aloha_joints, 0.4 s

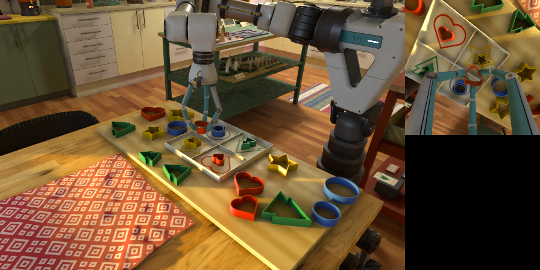R joints 119 62 -109 115 -84 85 -51, 469 -242 76, 0 -1 -100, 20 -98 1, 34, tips 0 -23 199, 20 12 200, -20 12 199. Torso joints 218. Base. Camera 946 400 503, -52 -70 -50, -81 59 1
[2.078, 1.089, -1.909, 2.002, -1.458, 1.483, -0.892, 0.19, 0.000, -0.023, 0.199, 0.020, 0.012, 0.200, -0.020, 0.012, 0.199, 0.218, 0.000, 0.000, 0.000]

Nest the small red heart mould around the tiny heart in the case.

[2.035, 0.794, -1.873, 1.909, -1.421, 1.422, -1.094, 0.11, 0.000, -0.018, 0.198, 0.011, 0.006, 0.197, -0.012, 0.008, 0.196, 0.216, 0.000, 0.000, 0.000]
